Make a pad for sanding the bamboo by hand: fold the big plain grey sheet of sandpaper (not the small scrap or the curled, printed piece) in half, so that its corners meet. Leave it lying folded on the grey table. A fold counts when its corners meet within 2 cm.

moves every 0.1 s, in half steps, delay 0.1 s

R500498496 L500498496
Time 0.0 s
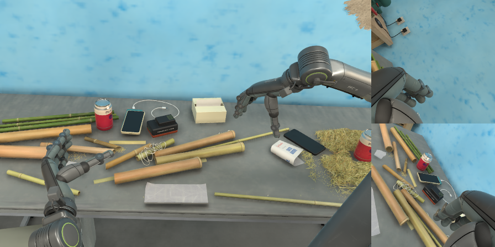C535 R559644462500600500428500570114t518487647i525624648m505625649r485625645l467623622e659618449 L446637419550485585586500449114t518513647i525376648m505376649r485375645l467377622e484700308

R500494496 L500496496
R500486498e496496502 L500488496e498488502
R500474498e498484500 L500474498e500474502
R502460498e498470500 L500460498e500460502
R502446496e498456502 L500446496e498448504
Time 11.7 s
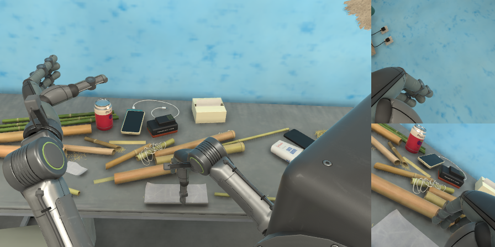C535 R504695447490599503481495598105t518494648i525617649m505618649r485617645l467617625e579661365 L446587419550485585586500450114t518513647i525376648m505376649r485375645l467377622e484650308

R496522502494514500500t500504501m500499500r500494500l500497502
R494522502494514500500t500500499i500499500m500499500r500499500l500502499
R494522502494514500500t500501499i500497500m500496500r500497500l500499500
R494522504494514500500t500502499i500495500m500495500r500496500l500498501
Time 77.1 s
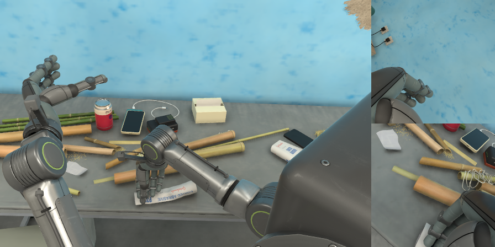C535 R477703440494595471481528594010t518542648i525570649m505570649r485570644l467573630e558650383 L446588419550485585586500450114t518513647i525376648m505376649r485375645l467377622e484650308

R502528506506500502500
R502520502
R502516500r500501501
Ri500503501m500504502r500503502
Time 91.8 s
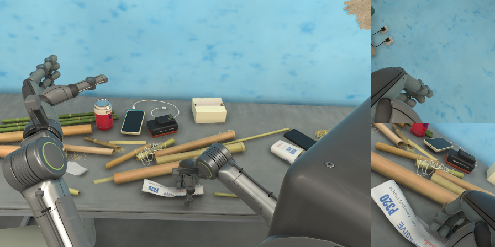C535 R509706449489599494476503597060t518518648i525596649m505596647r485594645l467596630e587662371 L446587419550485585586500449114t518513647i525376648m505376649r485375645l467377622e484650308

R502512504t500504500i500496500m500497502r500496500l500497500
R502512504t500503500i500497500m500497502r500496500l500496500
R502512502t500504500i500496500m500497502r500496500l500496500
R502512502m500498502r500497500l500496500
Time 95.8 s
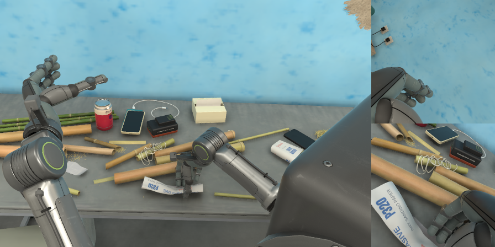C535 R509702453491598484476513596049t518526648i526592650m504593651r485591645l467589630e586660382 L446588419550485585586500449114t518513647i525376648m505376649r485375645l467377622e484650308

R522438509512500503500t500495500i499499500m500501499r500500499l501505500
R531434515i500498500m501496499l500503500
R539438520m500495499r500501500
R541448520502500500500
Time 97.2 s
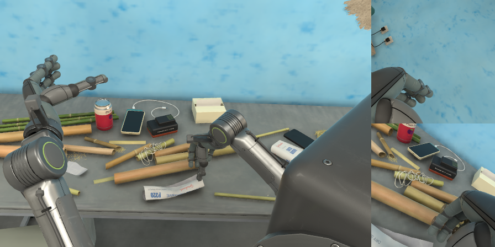C535 R518688458490599489475509597051t517521648i525590650m504590650r485591645l467593630e594659387 L446587419550485585586500449114t518513647i525376648m505376649r485375645l467377622e484650308

R462530494496484500500t501499500i500501500m500501500r500501500l500501500
R458544494494482498500t501496500i500504500m500504500r500504500l500504500
R458552492492482498500t500499500i500501500m500501500r500501500l500501500
R468556493490488498500t500496500i500504500m500504500r500504500l500504500
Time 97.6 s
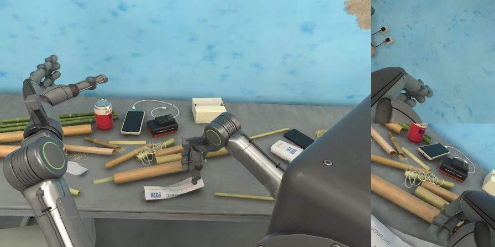C535 R512694457492599485468511594057t518518648i525593650m504593650r485594645l467596630e590659388 L446587419550485585586500450114t518513647i525376648m505376649r485375645l467377622e484650308

R478554493490492498500t500499500i499500500m500500499r500501500l500501500
R488544495492496498500t500499500i500501500m500501500l500501500
R494534498494498498500t500502500i500499500m500499500r500498500l500499500
R498522500i500499500m500499500l500499500
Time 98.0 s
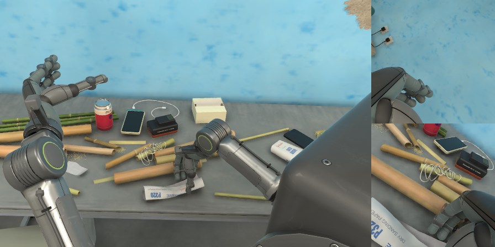C535 R508703456495598479463518591060t518517648i525594650m504595649r485595645l467597630e588658390 L446587419550485585586500450114t518513647i525376648m505376649r485375645l467377622e484650308

R498512502i500498500m500498500
R498506502t500502500r500496500l500496500
R500506502t500506499i500496499m500499500r500494500l500493500
R500504502t500507499i500496499m500499500r500494500
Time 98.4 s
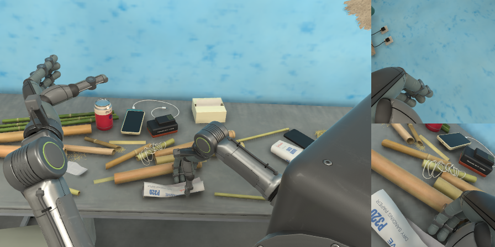C535 R508704457495598479463518591054t518520648i525592649m504591648r485591645l467593630e587658390 L446587419550485585586500449114t518513647i525376648m505376649r485375645l467377622e484650308

R500504502r500496500l500496500
R500502502t500504500i500497500m500499501r500497500l500497500
R500502502t500504500i500497500m500499501
R500502502i500497500r500498500l500498500
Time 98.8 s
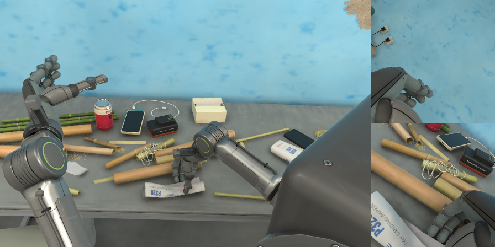C535 R508704458495598479463518591043t518526647i525588649m505588648r485586645l467588630e587657391 L446588419550485585586500450114t518513647i525376648m505376649r485375645l467377622e484650308

R500502502500500500500t500504500i500497500m500499501r500497500l500497500
R500504500i500497500m500499501r500497500
R500504500502500502500t500503500m500499501r500497500l501497500
Rt500503500i500497500m500499501r500497500l501497500
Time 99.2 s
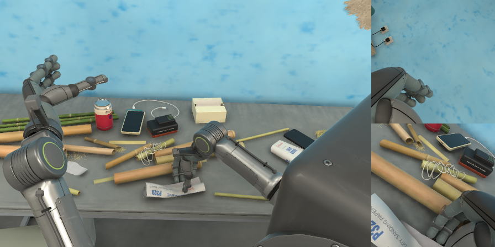C535 R507705458495598480463517591037t518530647i525584649m505585648r485583645l467585630e587657391 L446587419550485585586500450114t518513647i525376648m505376649r485375645l467377622e484650308

R500502498502500502500t500503500i500497500m500499501r500497500
Rt500503500i500497500m500499501l500497500
Rm500499501r500497500l500497500
Rm500499501
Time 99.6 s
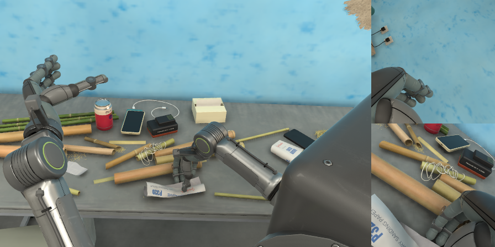C535 R507705459494598481463516592031t519533647i525581649m505582648r485579645l467581630e587657391 L446587419550485585586500449114t518513647i525376648m505376649r485375645l467377622e484650308

Ri500499500r500497500l500498500
Rt499500500l500498500
hold
Rt500499500r500499500
hold
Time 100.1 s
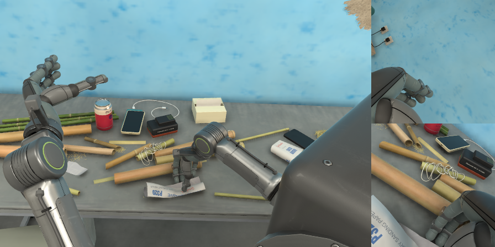C535 R507705459494598481463516592032t518531648i525581649m505582648r485577645l467579630e587657391 L446587419550485585586500449114t518513647i525376648m505376649r485375645l467377622e484650308

hold
R502500496t500499500r500501500l500501500
R502496496t500499500i500501500r500504500l500504500
R502492494498500498500t500495500i500505500m500504500r500509500l500509500
R502488494t500498500i500502500m500501500r500506500l500506500
R502486494t500495500i500504500m500505500r500507500l500506500
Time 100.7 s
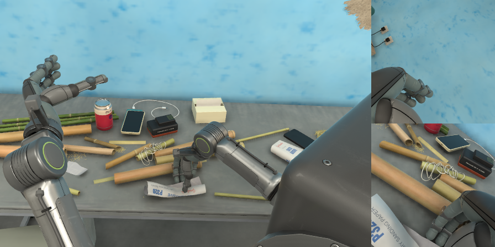C535 R507704458495598480463517591038t518528648i525584649m505584649r485584645l467586630e587657391 L446588419550485585586500449114t518513647i525376648m505376649r485375645l467377622e484650308

R502484494t500498500i500501500m500501500r500502500l500502500
R502488492502500502500t500495500i500504500m500505500r500505500l500505500
R502494490504500502500t500499500i500501500m500501500r500501500l500501500
R505498488506500502500t500496500i500504500m500504500r500504500l500504500
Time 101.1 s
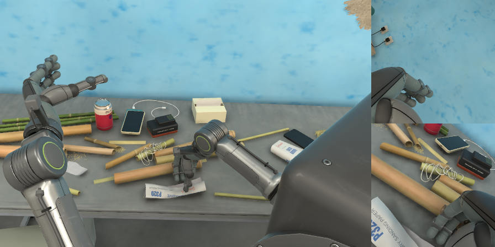C535 R508703457494598481463515592045t518524648i525587649m505588649r485588645l467590630e587658390 L446587419550485585586500449114t518513647i525376648m505376649r485375645l467377622e484650308

R505500488506500502500t500499500i500501500m500501500r500501500l500501500
R505504488508500502500t500495500i500505500m500504500r500504500l500505500
R505506488508500502500t500499500i500501500m500501500r500501500l500501500
R505508488508502502500t500495500i500504500m500504500r500504500l500504500
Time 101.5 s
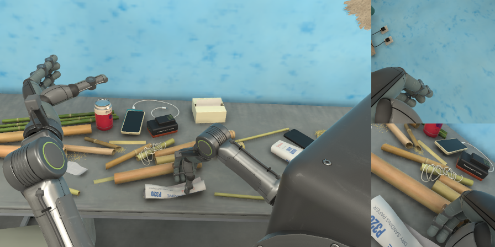C535 R508703456493599485463511592052t518521648i525591649m505591649r485591645l467594630e588659386 L446587419550485585586500449114t518513647i525376648m505376649r485375645l467377622e484650308

R505510488508502504500t500493500i500506500m500506500r500506500l500506500
R507510488510504504500t500492500i500508500m500508500r500508500l500507500
R507510488510504504500t500500501i500501500m500500501r500501500l500500499
R507508488510506504500t500499500i500501500m500501500r500501500l500501499
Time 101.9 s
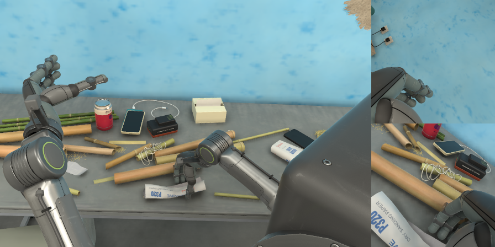C535 R509705455491599490464506593064t517514648i525597649m505596649r485598645l467599630e590660381 L446587419550485585586500449114t518513647i525376648m505376649r485375645l467377622e484650308

R509508488510506502500m500501500
R506508490508506502500m500502500l500502500
R506506492
R504504494502504500500
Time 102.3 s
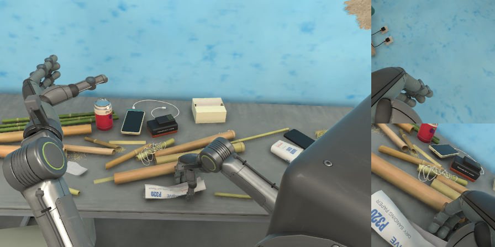C535 R509705454489599495467501594065t517514648i525597649m505598649r485597645l467600630e590661377 L446587419550485585586500449114t518513647i525376648m505376649r485375645l467377622e484650308

R504504496m500500501
hold
hold
Rm499500501
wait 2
Rm499499501
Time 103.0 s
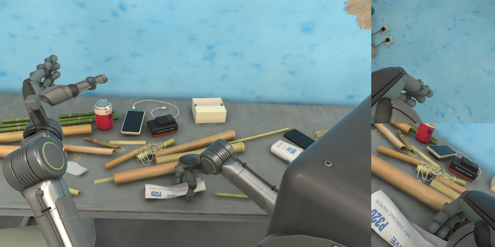C535 R509705454489599496467500595064t517515648i525597649m505597649r485597645l467600630e590662376 L446587419550485585586500449114t518513647i525376648m505376649r485375645l467377622e484650308

hold
R504506498t500502500i500499500r500499500l500499500
R504506500t501506500i500497500m500499500
R502506500t501507500i500496500m500498500r500497500l500497500
R502506502496500500500t501507500i500496500m500498500
R500506502494500500500i500497500m500497500r500496500l500496500
R500504504492500498500t500504500i500497500m500497500r500494500l500494500
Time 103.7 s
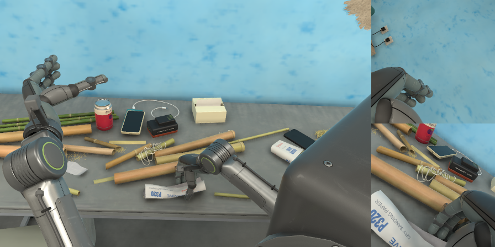C535 R509705455489599496467500595054t518522648i525593649m505595649r485595645l467597630e590661377 L446587419550485585586500449114t518513647i525376648m505376649r485375645l467377622e484650308

R500504504490500498500t500504500i500497500m500497500r500494500l500494500
R500502504488500495500i500497500m500497501r500495500l500495500
R500502504486500495500t500503500i500497500m500496501r500496500l500496500
R500502506482502495500t500503500i500497500r500497500
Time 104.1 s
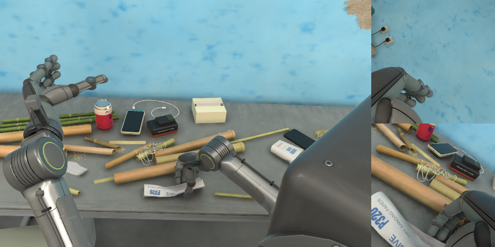C535 R509705456490599492467504594047t519526648i525589649m505592648r485588645l467590630e589661381 L446587419550485585586500450114t518513647i525376648m505376649r485375645l467377622e484650308

R500502504482502495500t500504499i500497499m500496500r500497500l500497500
R500502504482500495500i500497499r500497500l500497500
R500502502486500495500t499503499i500497500m500496500r500497500
R500502500488500495500
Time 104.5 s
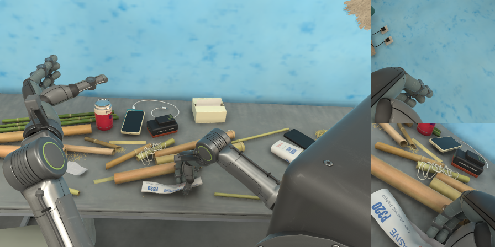C535 R508705457493598484468513594038t519530647i525585648m505588648r485584645l467586630e588659387 L446587419550485585586500450114t518513647i525376648m505376649r485375645l467377622e484650308

R500502498l500499500
Rt500501500i500499500m499499501r500498500l500498500
hold
Rt500499501l500498500
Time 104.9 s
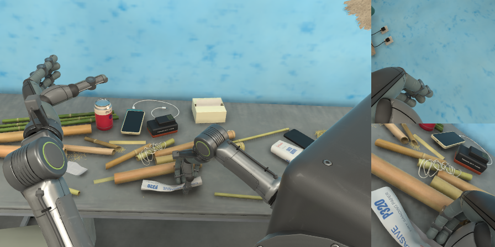C535 R508705457494598481468516593036t518531647i525583649m505585648r485582645l467584630e587658388 L446587419550485585586500450114t518513647i525376648m505376649r485375645l467377622e484650308

Rm500500501r500499500
Rt500498501r500499500
Rt500495500i500503500m500501501r500506500l500506500
hold
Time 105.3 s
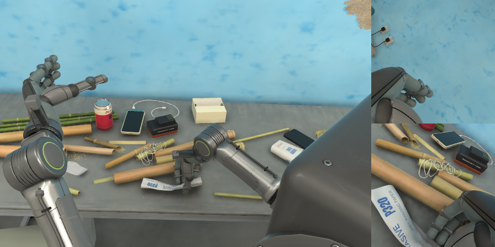C535 R508705457494598481468516593037t518529648i525583649m505585648r485581645l467583630e587658388 L446587419550485585586500449114t518513647i525376648m505376649r485375645l467377622e484650308

Rm500502501
Rm500502502
Rm500503502
hold
Rm500504502l500501500
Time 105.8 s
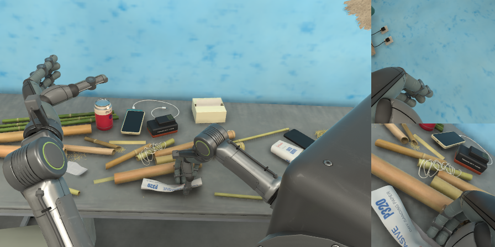C535 R508705457494598481468516593043t518525647i525586649m505585649r485587645l467590630e587658388 L446587419550485585586500449114t518513647i525376648m505376649r485375645l467377622e484650308

hold
R504504496500500500500t500498500i500502500m500506502r500502500l500502500
R504504494504500502500m500507502
R506506492506500502500t500497500i500503500m500509502r500503500l500503500
R507504488508500502500t500497500i500503500m500511502r500503500l500503500
R507502488510502502500m500511502
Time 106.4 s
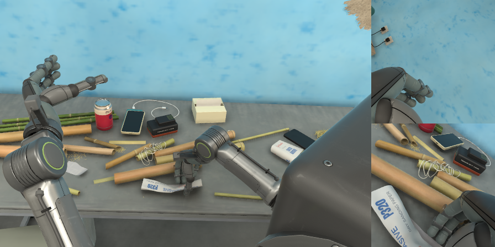C535 R509705456493598484468513594048t518522647i525589649m505587649r485590645l467593630e588659386 L446587419550485585586500449114t518513647i525376648m505376649r485375645l467377622e484650308

R507498488510502504500t500497501i500503501m500513502r500503500l500503500
R507492488508504504500i500502500
R507482486506508502500
R503472484502510502500
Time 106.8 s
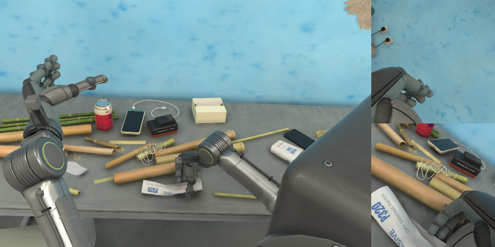C535 R509704455491599489470507595058t518519648i525592649m505600651r485593645l467595630e589661381 L446588419550485585586500449114t518513647i525376648m505376649r485375645l467377622e484650308

R501466484500512500500m500496499
R501466486500512500500m500496499
R500470490498510498500m500493499
R498478492498508500500
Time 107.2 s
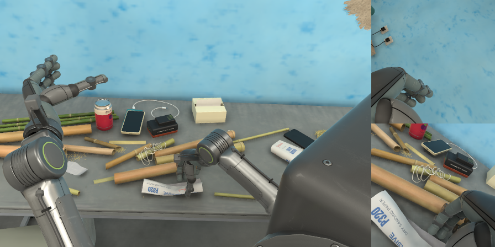C535 R509699453490599490476507597057t518519648i525592649m505596650r485593645l467595630e587661378 L446587419550485585586500449114t518513647i525376648m505376649r485375645l467377622e484650308

hold
hold
hold
hold
R498500498498504498500
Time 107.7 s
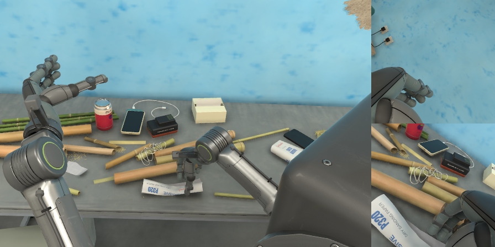C535 R509697452489599490478508597055t518519648i525592649m505593650r485593645l467595630e586661378 L446587419550485585586500449114t518513647i525376648m505376649r485375645l467377622e484650308

R494502498496508498500i500499500m500499499r500499500l500499500
R488508499494512498500
R486514499494516500500
R486522499492516500500
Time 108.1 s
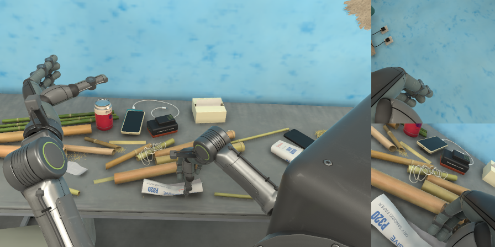C535 R508698452490599488482510598054t518519648i525592649m505592649r485592645l467595630e584660379 L446587419550485585586500450114t518513647i525376648m505376649r485375645l467377622e484650308

R488528499492516500500
R492530500494512500500
R494530500t500501499i500501500m500501500
R498526498498500500500i500500501m500500501
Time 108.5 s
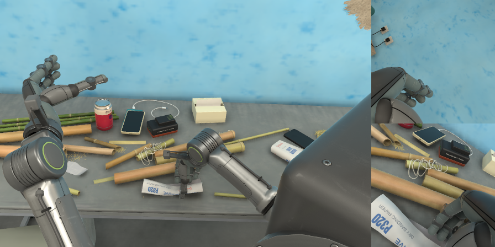C535 R506704452489598484490515598054t518520648i525591649m505592649r485592645l467595630e582659380 L446587419550485585586500450114t518513647i525376648m505376649r485375645l467377622e484650308

R500518494498496500500t500501500
R505514488498490500500i500499500
R507514482498486500500r500499500l500499500
R509514480496484500500
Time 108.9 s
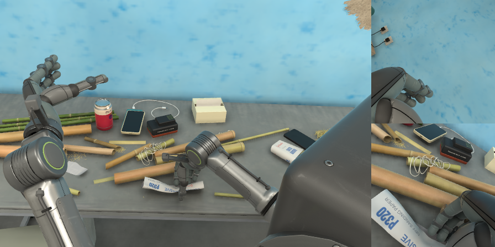C535 R506705452490598485487514598052t518520648i525591649m505590648r485592645l467594630e582659380 L446587419550485585586500449114t518513647i525376648m505376649r485375645l467377622e484650308

R511514478496484500500m499501502
hold
R509512486496492500500
hold
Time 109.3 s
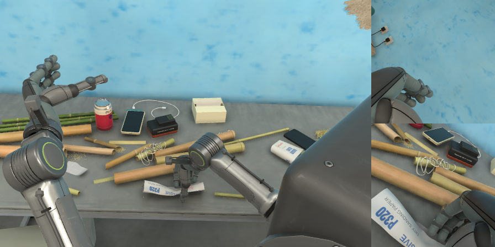C535 R506705450491598485480513597052t518520648i525591649m505590648r485591645l467594630e584660379 L446587419550485585586500450114t518513647i525376648m505376649r485375645l467377622e484650308

hold
Rm500502503
hold
hold
R506514492m500503503
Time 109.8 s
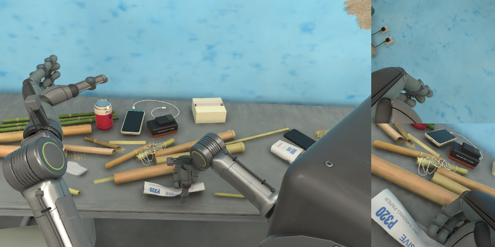C535 R507704450491598485479513597052t518520648i525591649m505590649r485591645l467594630e584660379 L446587419550485585586500449114t518513647i525376648m505376649r485375645l467377622e484650308

Rt500501500i500499500
R506514494494500498500
R504514494492500498500t500502500i500498500m500500501r500499500l500498500
R504514496490500498500t500505499m500499500r500495500l500495500
R504514498488502497500t500507499i500497500m500498500r500494500l500494500
R504512500488502497500t500507499r500495500
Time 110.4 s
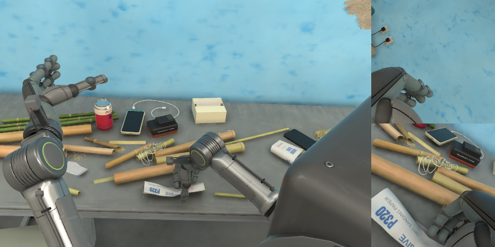C535 R507705450492598483479515597045t518525648i525589649m505587648r485587645l467589630e584660380 L446587419550485585586500450114t518513647i525376648m505376649r485375645l467377622e484650308

R504510502488500497500t500504500i500498500m500500501r500497500l501497500
R504510502488500497500t500503500i500497500m500499501r500497500l501497500
R504510504488500497500
R504512504488500497500t500503499i500497500m499499501r500497500l500497500
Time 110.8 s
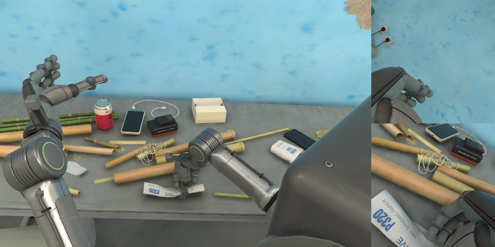C535 R506705452492597478479520596037t518529647i525585649m505584647r485583645l468585630e583659384 L446587419550485585586500450114t518513647i525376648m505376649r485375645l467377622e484650308

R504512502t500504499m499499501
R504512500492500498500i500498500r500498500l500498500
R504512500t500503500l500498500
Rm500501501r500499500
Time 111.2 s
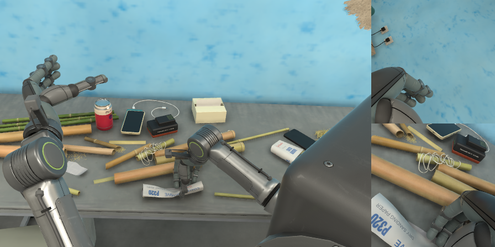C535 R506705453493597475479523595031t518532647i525582648m505581647r485580644l467583630e583658387 L446587419550485585586500450114t518513647i525376648m505376649r485375645l467377622e484650308

R504512498t500503500i500499500r500499500l500498500
R504512498496500500500t500503500m500501502r500499500
hold
Rt500503500i500499501m500501502r500499500l500499500
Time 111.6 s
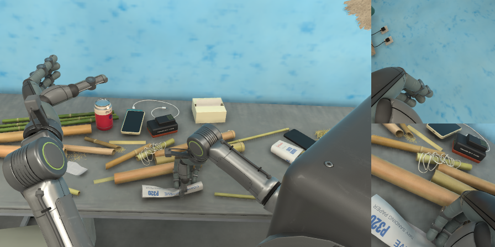C535 R506705453493597475479523595027t519534647i525580648m505579647r485578644l467581630e583658388 L446587419550485585586500449114t518513647i525376648m505376649r485375645l467377622e484650308

R506510496r500499500l500498500
Rt500503499i500499500m500501501
Ri500499500m500501501r500498500l500497500
Rt500502500
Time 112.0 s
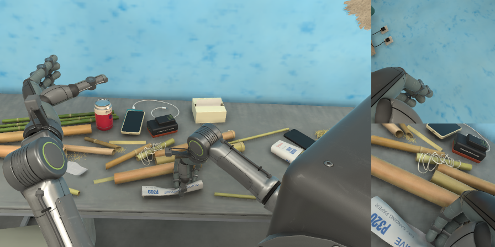C535 R506705453493596475479523595023t519536647i525578648m505577647r485576644l467579630e583658388 L446587419550485585586500449114t518513647i525376648m505376649r485375645l467377622e484650308

hold
Rt500502500
Rt500501500m500501502r500499500l500499500
hold
Rt499499501i500501501m500502502r500500501l500501500
R504510492t499497501i500502501m499504502r500503501l500504500
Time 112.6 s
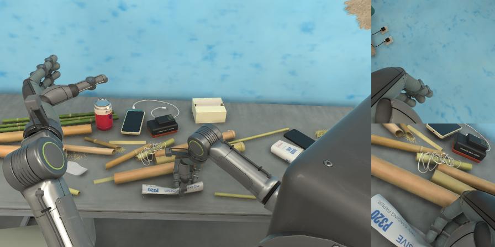C535 R506705453493596475479523595023t518535648i525577648m505576647r485575645l467578630e583658388 L446587419550485585586500449114t518513647i525376648m505376649r485375645l467377622e484650308

R504508490t499493501i500505501m499507502r500508500l500508500
R505508488t500497500i500502501m499504502r500505500l500504500
R507508488t500495500i500506501m500508502r500508500l500505500
R507508486t501500500i500503501m500506502r500504501l500501500
